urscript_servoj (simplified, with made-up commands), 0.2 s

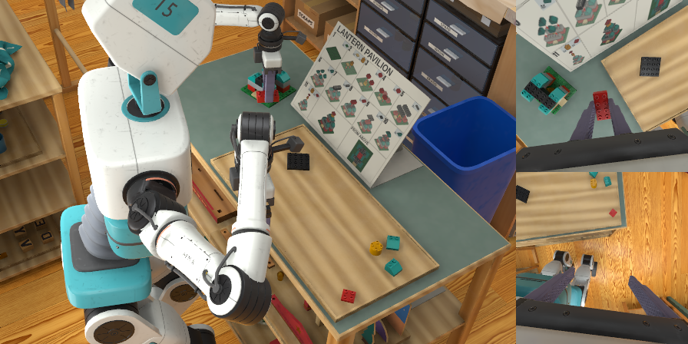R joints 133 68 -85 132 -45 110 -107, 240 -259 1063, 0 0 -100, 0 -100 0, 128. L joints 77 66 -70 99 87 -99 25, 455 374 874, 0 -1 -100, -13 -99 1, 30. Torso joints 286. Base. Camera -18 -1163 2146, 20 68 -70, 97 -25 3
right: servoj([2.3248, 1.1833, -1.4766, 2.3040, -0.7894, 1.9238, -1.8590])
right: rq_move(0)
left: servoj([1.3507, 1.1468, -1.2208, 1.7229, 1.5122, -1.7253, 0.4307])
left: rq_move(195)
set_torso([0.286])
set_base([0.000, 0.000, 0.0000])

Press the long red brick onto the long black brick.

left: servoj([1.3481, 1.1631, -1.2113, 1.6014, 1.4854, -1.7227, 0.4460])
left: rq_move(255)
set_base([0.000, 0.000, 0.0001])
